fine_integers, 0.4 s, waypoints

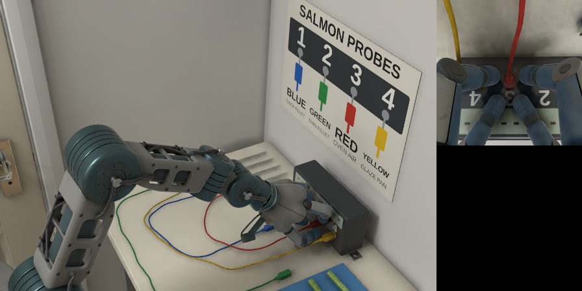R 746 -138 938, 74 -7 -67, 54 65 53, 28, tips 0 -28 157, 29 0 157, 0 19 154, -20 0 154. Camera 69 -826 1826, 43 68 -59, 85 -53 0
74588,-13833,93793,9975,21013,3553,2850,0,-2816,15719,2905,0,15699,0,1934,15414,-1972,0,15420

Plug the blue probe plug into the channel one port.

72016,-12799,95116,9967,21001,3561,3613,0,-2663,15635,2630,0,15642,0,2670,15702,-2796,0,15705
